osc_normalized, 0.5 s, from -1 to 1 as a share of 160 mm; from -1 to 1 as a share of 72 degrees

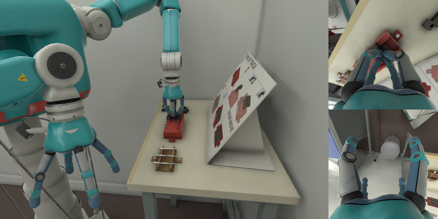R 398 43 149, 19 -12 -97, 2 99 -12, 126, tips 0 -73 123, 72 0 123, 0 72 123, -72 0 123. L 177 490 53, 0 1 -100, -64 77 1, 5, tips 0 9 123, 8 0 123, 0 -9 123, -8 0 123. Base. Camera 724 -9 426, -70 57 -43, 65 76 -5

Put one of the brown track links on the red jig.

[0.000, 0.000, 0.000, 0.000, 0.000, 0.000, -1.00, 0.000, 0.000, 0.000, 0.000, 0.000, 0.000, 0.000, 0.000, 0.000, 0.000, 0.000, 0.000, -0.005, 0.002, 0.018, 0.000, 0.000, 0.000, 0.82, 0.000, 0.101, 0.046, 0.114, 0.013, 0.055, -0.013, -0.130, 0.066, -0.123, 0.013, 0.064, 0.000, 0.000, 0.000]
